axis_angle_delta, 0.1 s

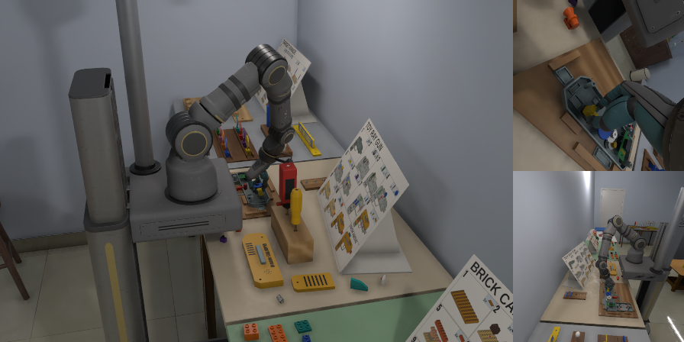R 287 228 34, 20 18 -96, -98 -2 -21, 3, tips 13 28 104, 13 50 106, 5 37 53. Base. Camera -24 -1268 901, 18 87 -46, 98 -20 -1

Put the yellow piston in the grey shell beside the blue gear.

position: -0.1 0.2 -0.2; rotation: 0.16 -0.92 -0.37 0.1; gripper: 0.0; thumb: 0.1 0.8 -0.2; index: 0.1 -0.8 -0.2; middle: 0.0 0.0 0.0
base: 0.0 0.0 0.0
